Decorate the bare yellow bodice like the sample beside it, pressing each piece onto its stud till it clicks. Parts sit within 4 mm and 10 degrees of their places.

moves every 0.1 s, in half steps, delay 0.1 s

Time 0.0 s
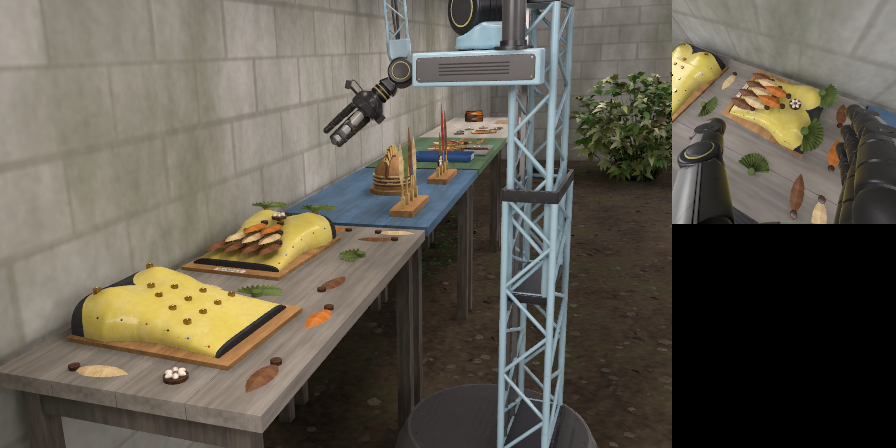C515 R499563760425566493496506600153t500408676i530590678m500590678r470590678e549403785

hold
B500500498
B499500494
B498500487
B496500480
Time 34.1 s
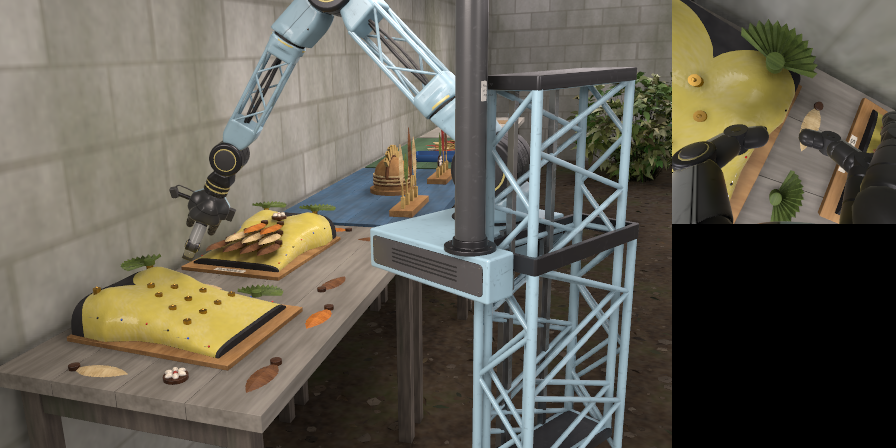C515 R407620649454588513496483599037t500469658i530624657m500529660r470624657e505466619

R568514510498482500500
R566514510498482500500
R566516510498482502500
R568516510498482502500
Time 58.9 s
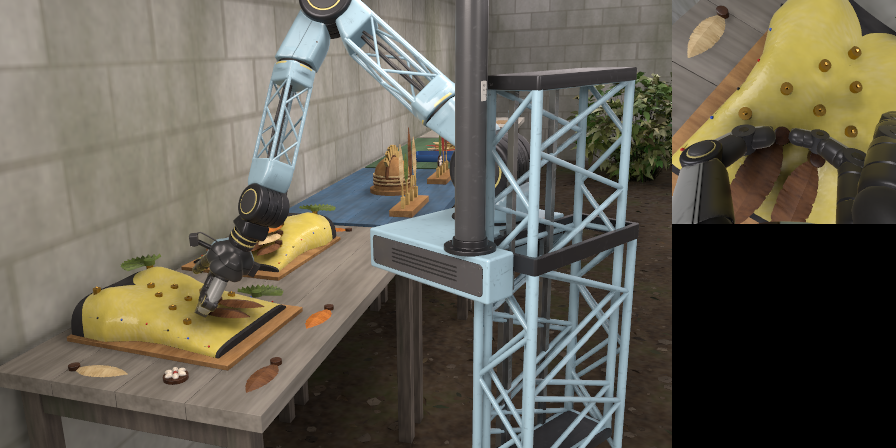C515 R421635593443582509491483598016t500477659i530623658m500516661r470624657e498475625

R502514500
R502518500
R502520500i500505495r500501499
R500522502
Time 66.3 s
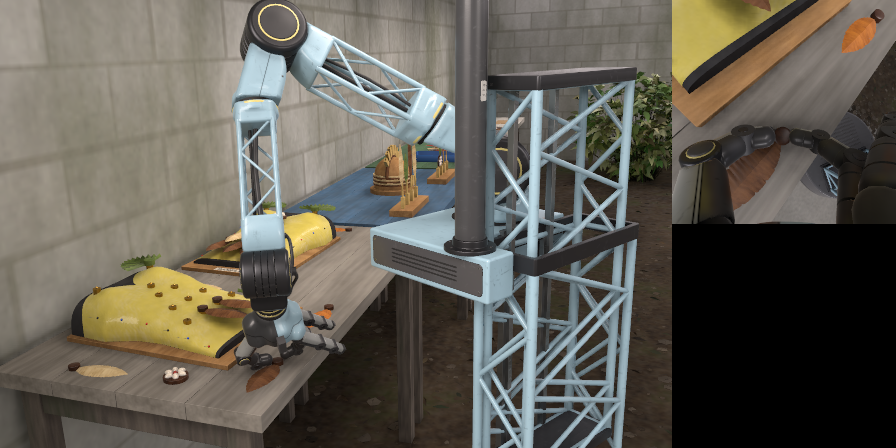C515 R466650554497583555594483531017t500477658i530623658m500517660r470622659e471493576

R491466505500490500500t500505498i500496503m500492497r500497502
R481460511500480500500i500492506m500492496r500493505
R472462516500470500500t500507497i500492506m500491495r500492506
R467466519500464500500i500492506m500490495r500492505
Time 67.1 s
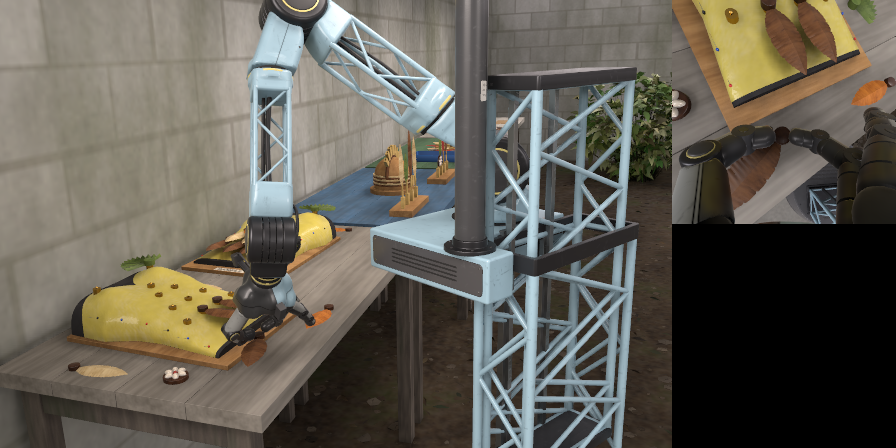C515 R456636560479584550577482561016t500477658i530608670m500516661r470607670e482478583

R463470522500462500500t500509495m500485492r500501500
R463470522500462500500t500510495i500499501e534468535
R463472520500462502500i500498501m500484491r500499500e534470535
R463474522500462502500
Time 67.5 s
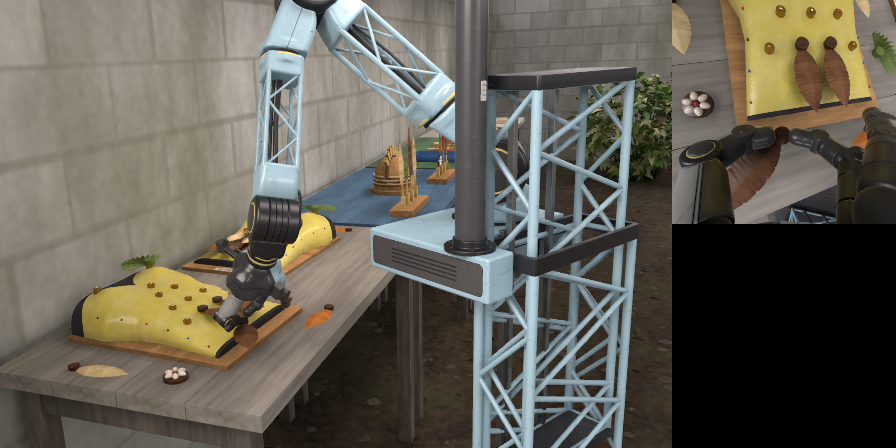C515 R447630564465584542556482581016t500477658i530608670m500516661r470606671e489471589

R463480522500462500500t500511494m500483490r500498501
R461484522500462500500i500498501m500482490
R461490520500460502500t500512493i500497501m500481489r500498501
R463496520500460502500t500513493i500497502r500497501
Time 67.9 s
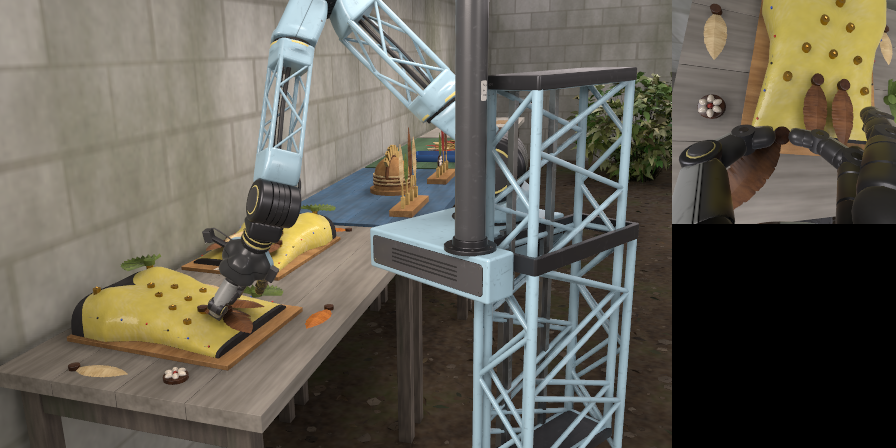C515 R438626568455584531531482593016t500477659i530605671m500516661r470604671e496466596

R463502522498462500500i500497501m500480488r500497502
R461504522498462500500
R461508522498462500500t500514492i500497501m500479487r500498502
R463512520500462502500
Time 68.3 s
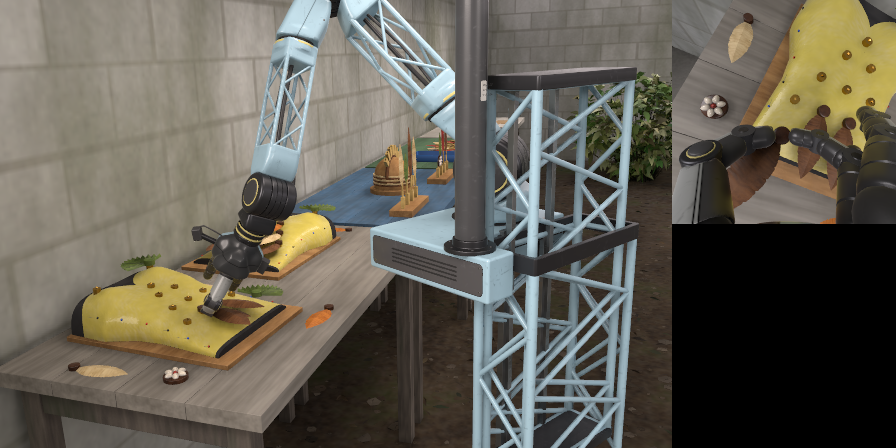C515 R430626572448584516502482598016t500477659i530601673m500516661r470602673e499465604

R464516518500464502500t500515491i500497502m500477486r500497501
R468516517498468500500
R479510511498482500500t500516490i500497502m500476485r500498501
R495504505i500497501r500497501
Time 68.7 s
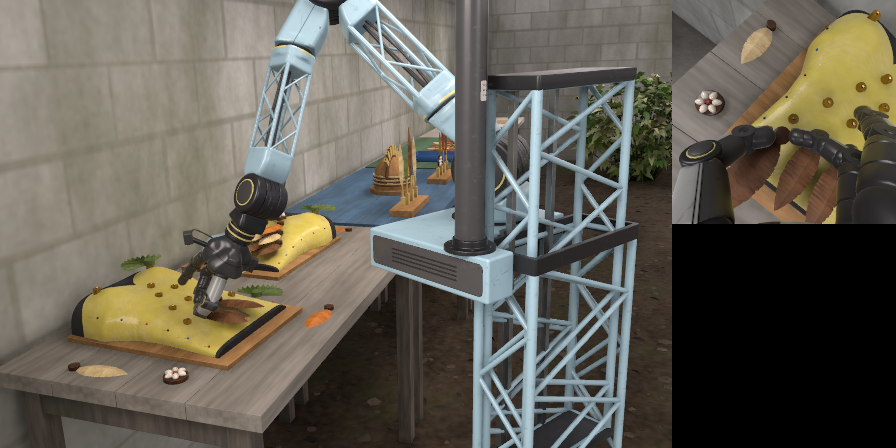C515 R422629576445584502476482595016t500477659i530598674m500516661r470598675e499469614

Rt500515492i500497501m500478487r500496502
Rt500511494i500496502m500483491r500495502
Rt500510494i500507497m500486492r500509496
Ri500514493r500514492
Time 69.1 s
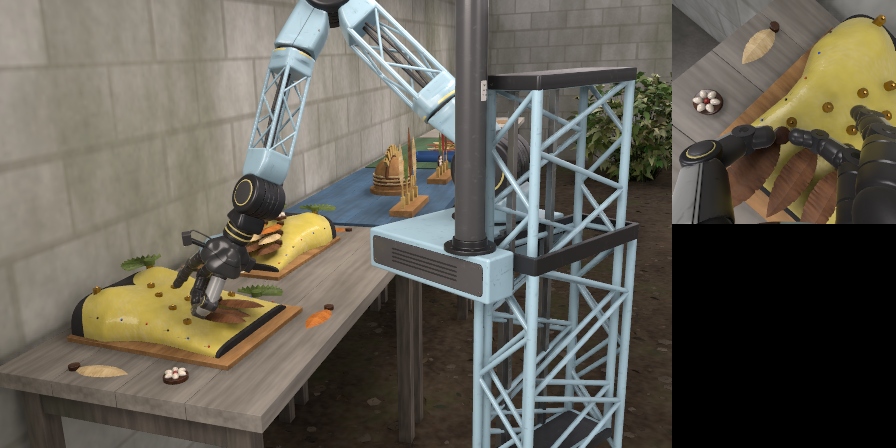C515 R421629576445584500474483595016t500477659i530595676m500516661r470595676e499470616

Ri500514492r500514492
Ri500513492r500513491
Ri500513491r500513491
Ri500513491r500513491
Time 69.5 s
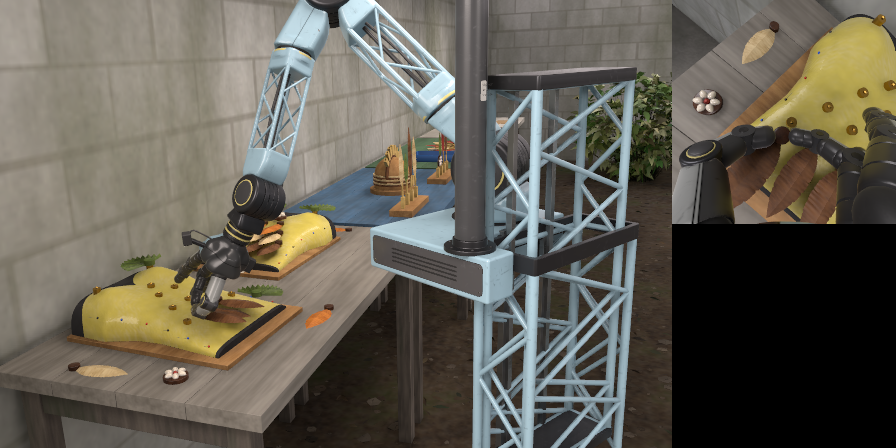C515 R421629576445584500474483595016t500477659i530609668m500516661r470610668e499470616

Ri500511491r500509493
Ri500508493r500507494
hold
hold
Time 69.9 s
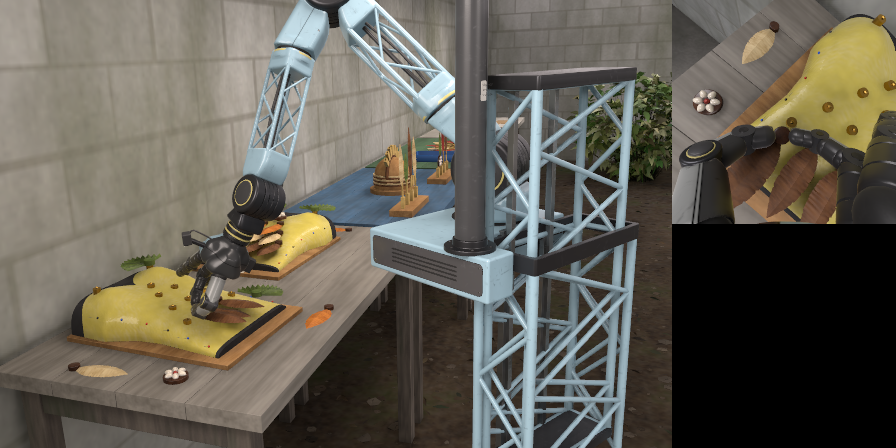C515 R421629576445584500474483595016t500477659i530622660m500516661r470621660e499470616

R483504511
R467510519
R469512519
R480512513
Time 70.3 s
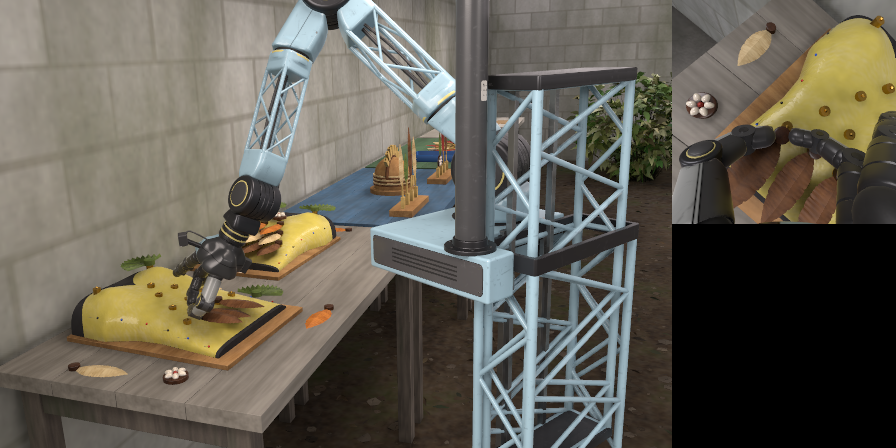C515 R418630578445584500474483595016t500477659i530623659m500516661r470623658e498471616

R491510505
R496512503
R500510500
R502508500
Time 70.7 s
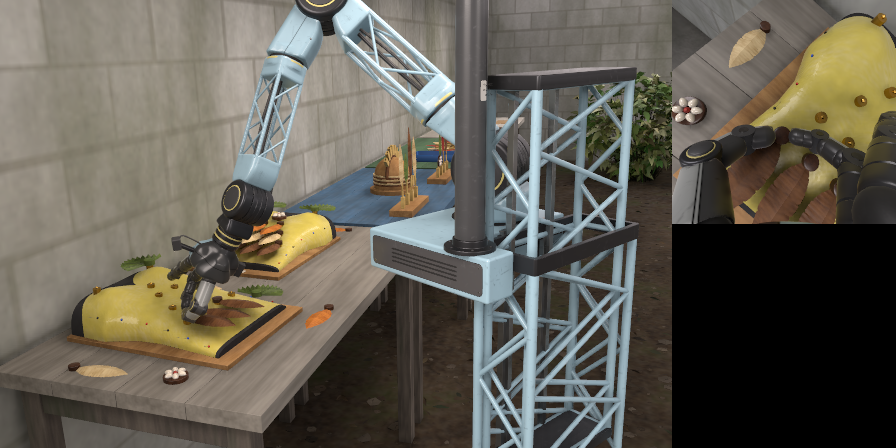C515 R415633580445584500474483595016t500477659i530623659m500516661r470623658e495474618

R500508500
R500506500
hold
hold
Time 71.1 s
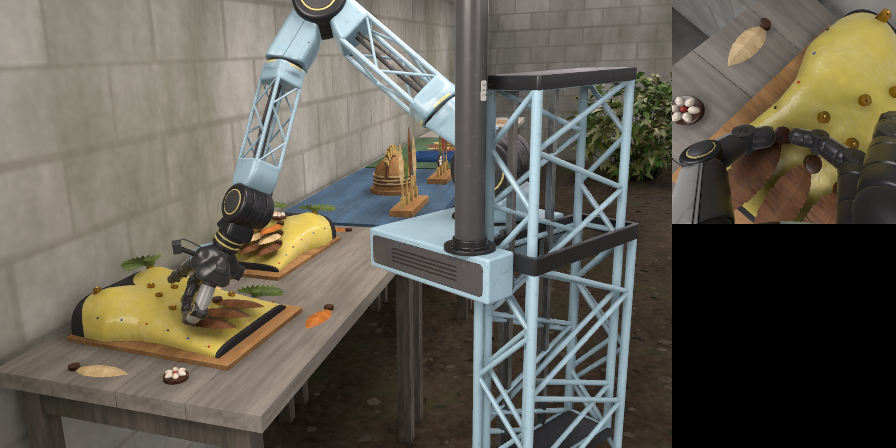C515 R415635580445584500474483595016t500477658i530623659m500516661r470623658e494476619

hold
R500506500
R500510500
R502514500
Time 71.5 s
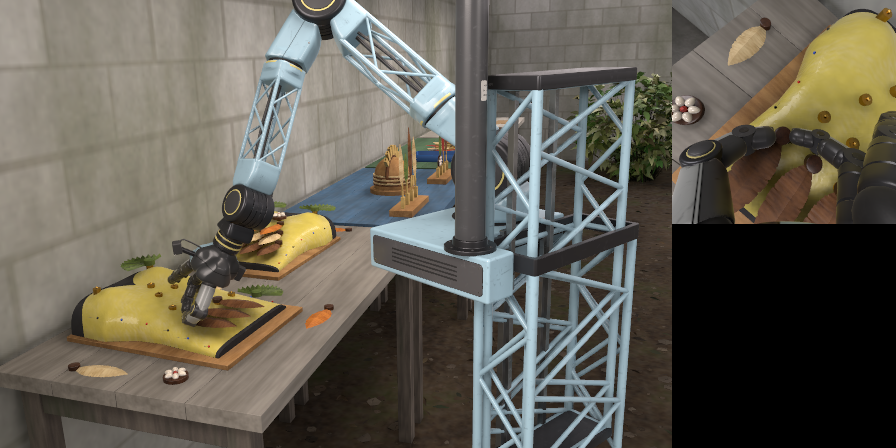C515 R415635580445583500474483595016t500478657i530623659m500517661r470623658e494476619

R502518502
R502520502
R502522502i500505495r500505495
hold
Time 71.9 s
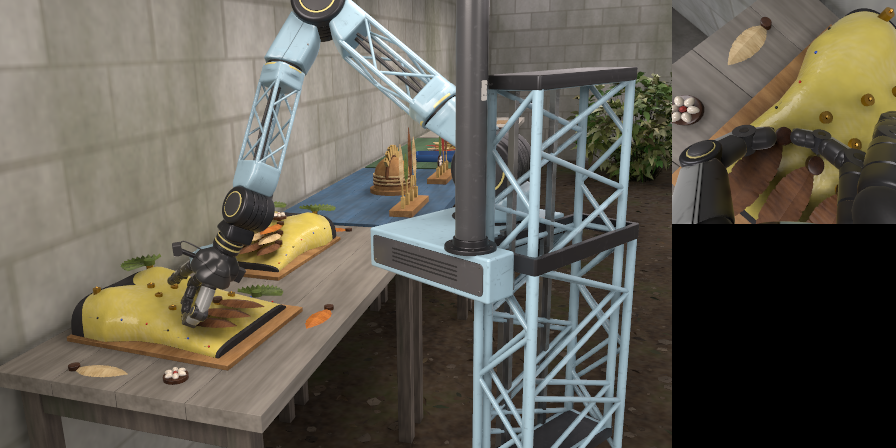C515 R415636579445583500474482595017t500479656i530623659m500518660r470624658e493477619

hold
R503510504
R503500504i500505495
R503494504
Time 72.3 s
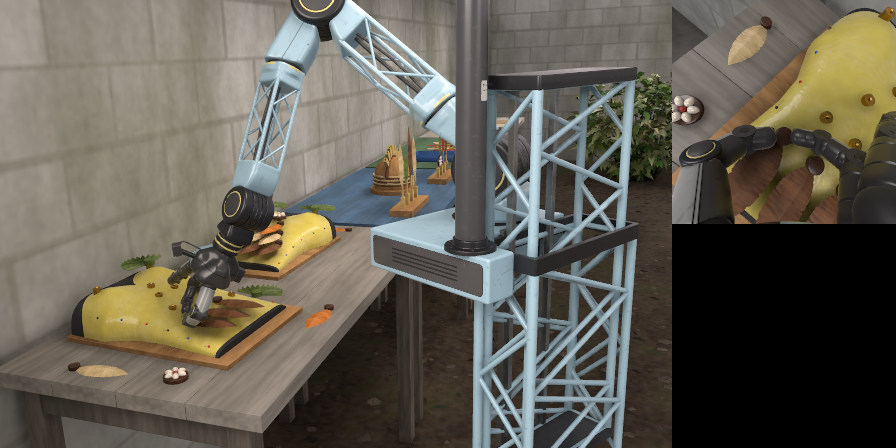C515 R415636579445584500474482595017t500479656i530624658m500518660r470625656e493477619

R502488502
hold
Ri500503497
hold
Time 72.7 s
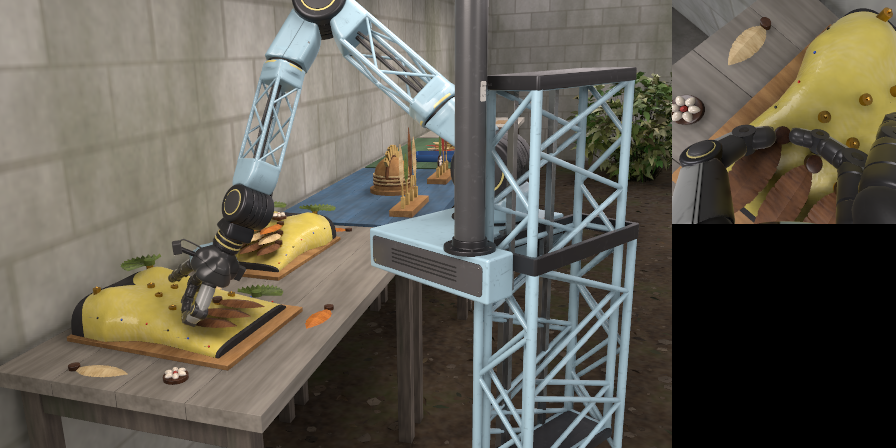C515 R415635580445584500474483595016t500478658i530626656m500517662r470625656e494476619

hold
Rt500505498i500501499m500492496r500502499
R500496502t500500499i500500501m500500499r500501500
Rt500499500m500501500
Rr500499501
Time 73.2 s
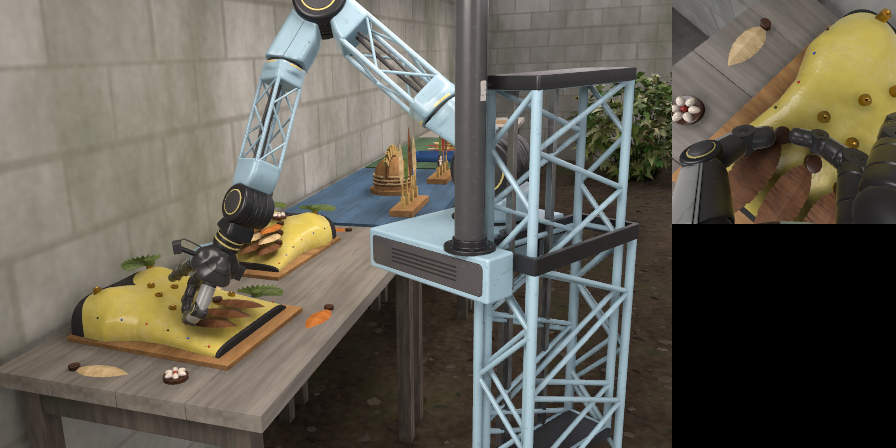C515 R415635580445583500474483595016t500477658i530626656m500516662r470626655e495475619

R502494500t500499500m500502500
R502488500t500498500m500503500
R502478502t500495500m500507500
R504470510t500493500i500499500m500509499
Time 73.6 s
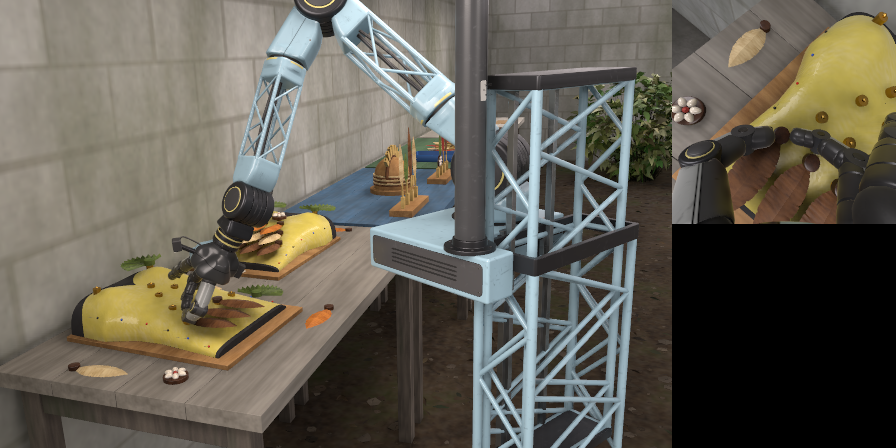C515 R415633580445583500474483595019t500476658i530626656m500518662r470625657e496474618

R510470541500502500500t500492500i500499501m500509498
R516476576500504500500t500495500m500506499
R522484600500506500500t500498500
R523488608500508500500m500501500
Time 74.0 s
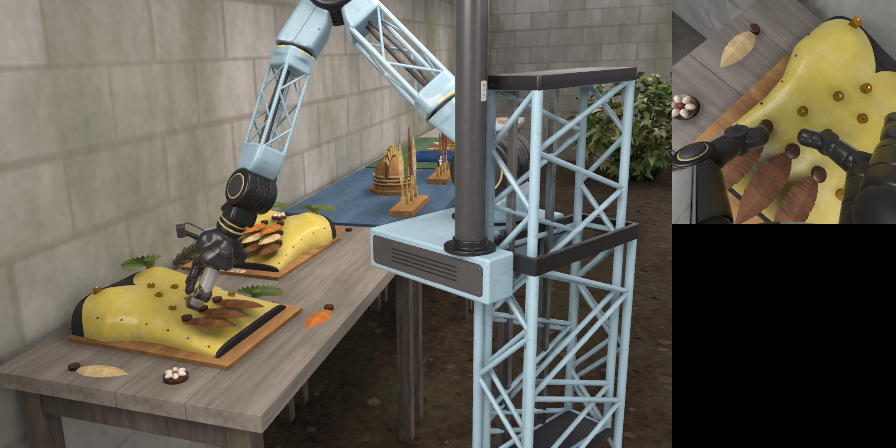C515 R417627588445583501475482595035t500469658i530625656m500528660r470625657e503468620

R523490608500508500500
R523492610500508502500
R523494610500508502500
R523494610500508500500
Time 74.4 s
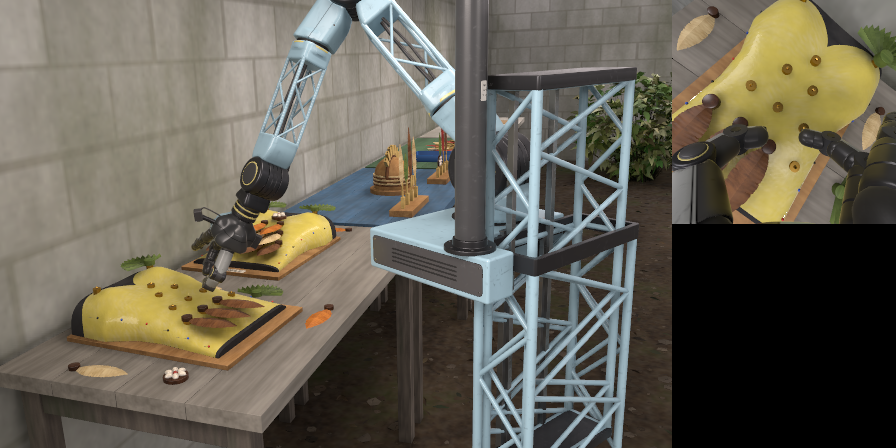C515 R422625612445583504481482597037t500469658i530625657m500528660r470625657e513466631

R523492608500508500500
R523492608500508502500
R525494609500508502500
R523494608500508500500
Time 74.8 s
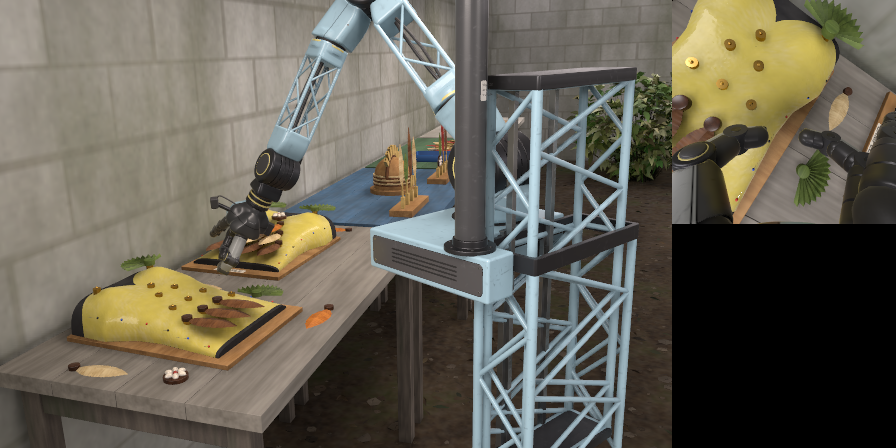C515 R427623635444583507487482598037t500469658i530625657m500528660r470625657e524467642

R523492608500508500500
R523492608500508502500
R523494610500508502500
R523494608500508502500
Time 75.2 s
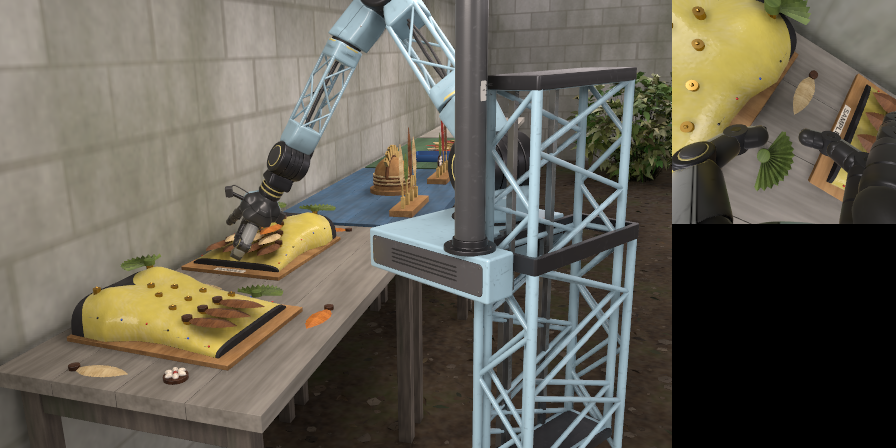C515 R432622659444582510492483598037t500469658i530625657m500528660r470625657e534468650

R523492608500508502500
R523492608500508500500
R523492608500508500500
R523492606500508502500
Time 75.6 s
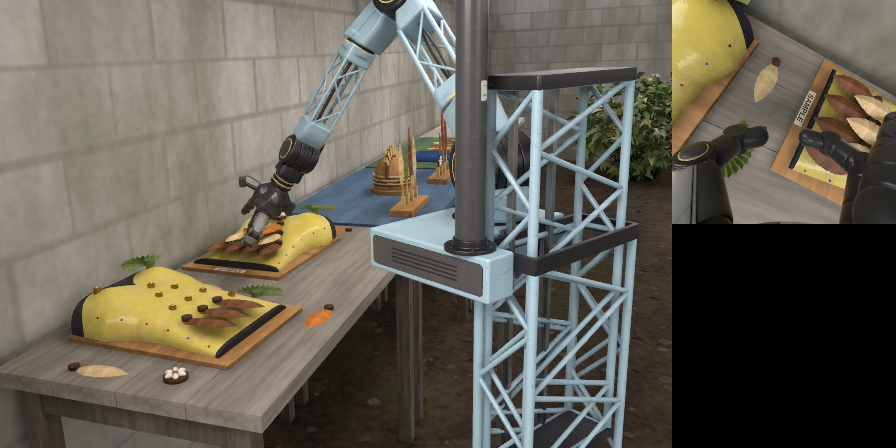C515 R437620683444582513498483599037t500469658i530625657m500528660r470625657e543470657

R525492609500508502500
R523492610500508502500
R521494606502508502500
R523494608502508500500
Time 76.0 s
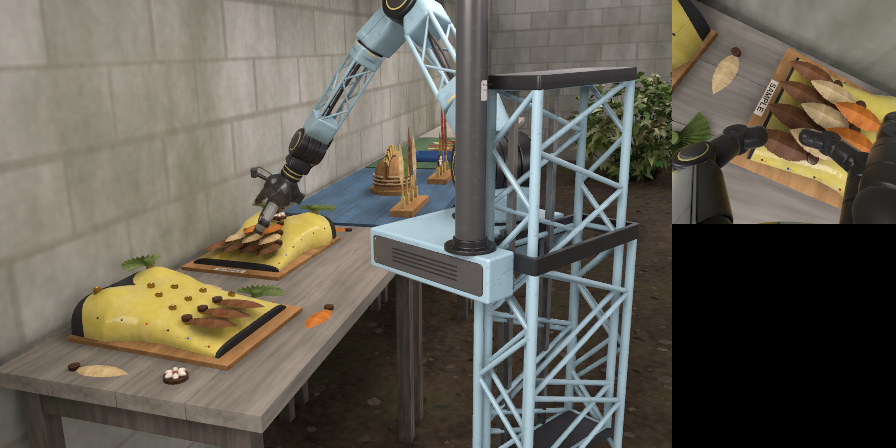C515 R442619706444582516504483599037t500469658i530625657m500528660r470625657e549474664

R523492608500508500500
R523492608500510502500
R523492608502510502500
R523492608502508502500
